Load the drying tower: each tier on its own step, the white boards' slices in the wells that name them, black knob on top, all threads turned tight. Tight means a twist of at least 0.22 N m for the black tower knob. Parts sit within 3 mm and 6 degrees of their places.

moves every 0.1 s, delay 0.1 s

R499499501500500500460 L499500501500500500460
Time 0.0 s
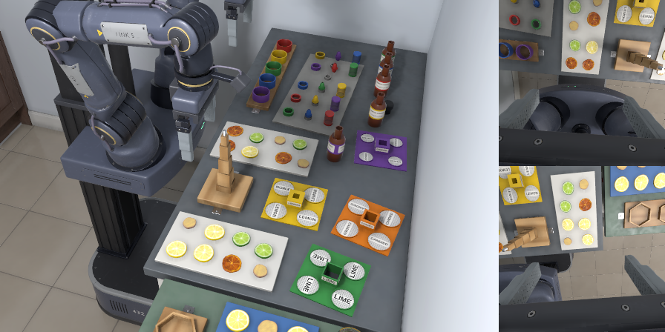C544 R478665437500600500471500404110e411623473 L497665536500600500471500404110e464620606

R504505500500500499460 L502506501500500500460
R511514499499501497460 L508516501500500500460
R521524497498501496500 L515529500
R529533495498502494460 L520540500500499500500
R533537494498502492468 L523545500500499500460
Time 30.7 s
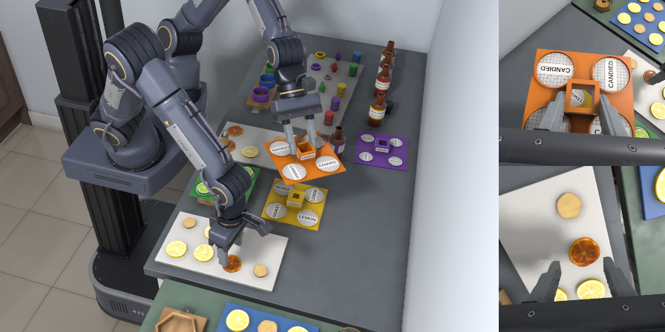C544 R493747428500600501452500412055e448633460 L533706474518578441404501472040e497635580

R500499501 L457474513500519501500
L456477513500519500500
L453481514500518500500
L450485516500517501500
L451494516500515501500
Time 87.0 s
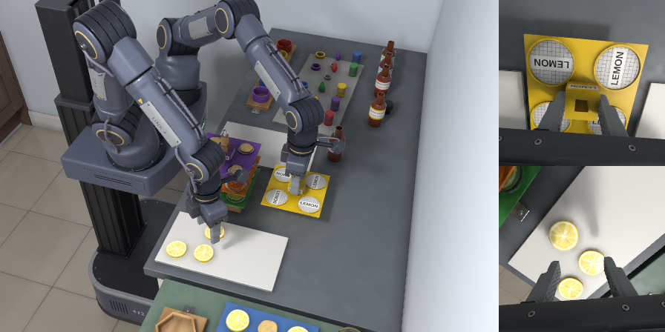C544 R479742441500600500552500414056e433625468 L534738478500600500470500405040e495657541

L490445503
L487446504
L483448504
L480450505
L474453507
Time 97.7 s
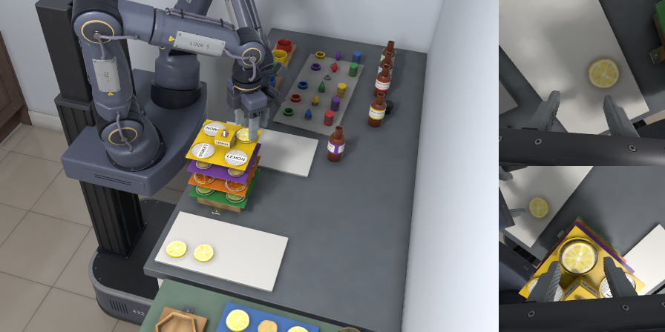C544 R501706492500600500547500412055e429622477 L508742535500600500420500439057e484627583

R490480462500518500500
R490488460500519500500
R491496461500519500500
R491502463500519500500
R490508465499519500500
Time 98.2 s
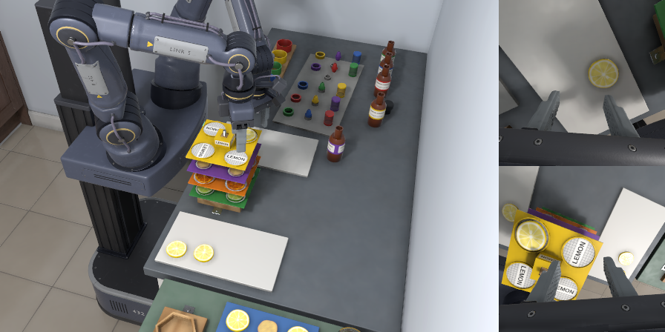C544 R496699471500600500514500401055e420623474 L508742534500600500420500439057e484627583

R490511467499519500500
R490515470500518500500
R490517472500518500500
R490520473499519500500
R490521475499519500500
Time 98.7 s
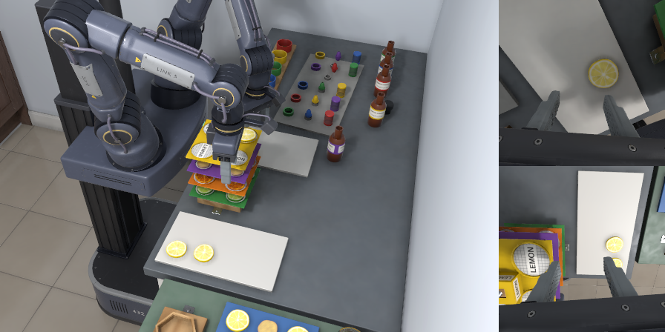C544 R491707454500600500479500402055e419623473 L508742534500600500420500439057e484627583

R489524478500518500500
R489526479500518500500
R489528481499519500500
R488530483499519500500e516500501
R487532485500518499500
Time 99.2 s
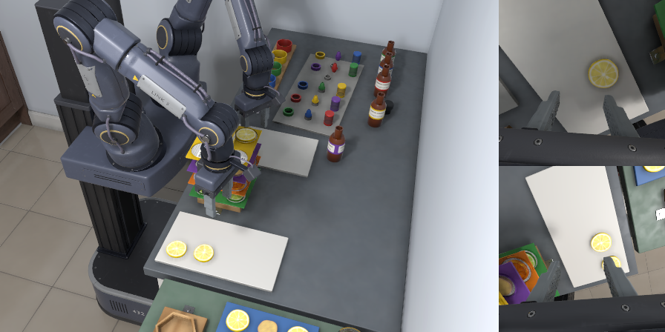C544 R486721441499600500446500416055e424623472 L508742534500600500420500439057e484627583

R486535487500518500500
R485539489499518500500
R485540492499517500500
R487535496500515500500
R491526499500510500500
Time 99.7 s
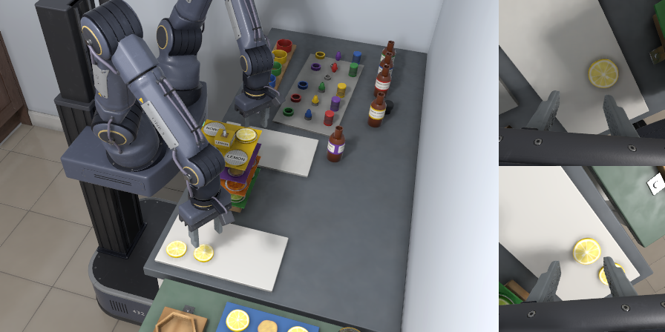C544 R478742435499600500421499438055e437625470 L508742534500600500420500439057e484627583

R495513501499505499500
hold
hold
hold
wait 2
R499508500
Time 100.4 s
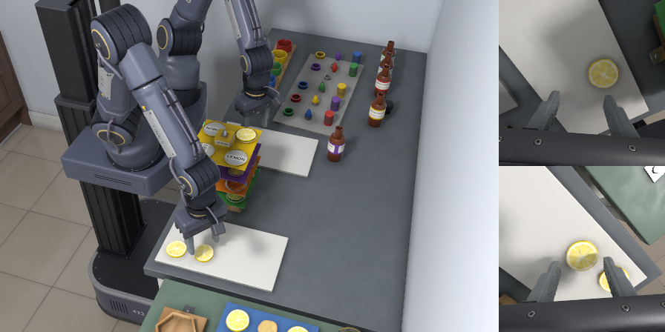C544 R477747435500600499417500444055e441627468 L508742534500600500420500439057e484627583

R500516500500499500497
R500518500
R499514501500500500500
R499507501
hold
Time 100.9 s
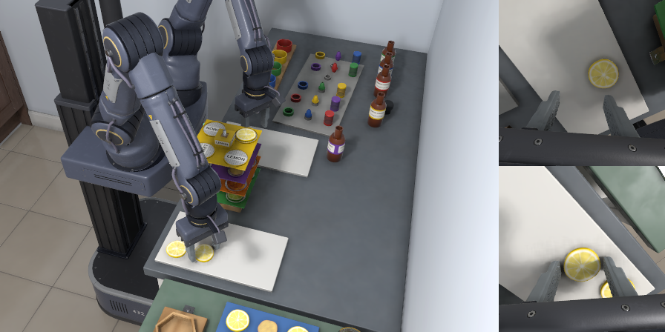C544 R477754435500600500418500443055e447630465 L508742534500600500420500439057e484627583

R499499501
R499499501500500500497
hold
R499499501500500500497
hold
R500497501 L499499501
